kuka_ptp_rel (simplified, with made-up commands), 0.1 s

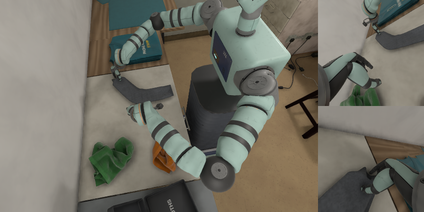R joints 66 46 -64 80 73 -94 136, 609 -228 847, 4 24 -97, 59 -79 -17, 25, tips 13 14 105, 12 67 106, 5 37 62. L joints 73 65 -66 109 94 -58 28, 506 133 961, 0 0 -100, -64 77 0, 22, tips 13 -15 104, 13 -64 105, 6 -36 62. Torso joints 249. Base. Camera 425 501 1648, -4 -51 -86, -98 17 -5

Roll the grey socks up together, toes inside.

R: PTP_REL {A1 0.01, A2 -0.06, A3 0.09, A4 -0.09, A5 0.29, A6 -0.02, A7 -0.08}
R: GRIP(7.2)
R: SET_thumb({thumb_x -0.4, thumb_y 2.5, thumb_z -0.5})
R: SET_index({index_x 0.0, index_y -2.1, index_z -0.6})
L: PTP_REL {A1 0.00, A2 0.03, A3 0.01, A4 0.05, A5 -0.02, A6 0.00, A7 0.03}
L: GRIP(22.2)
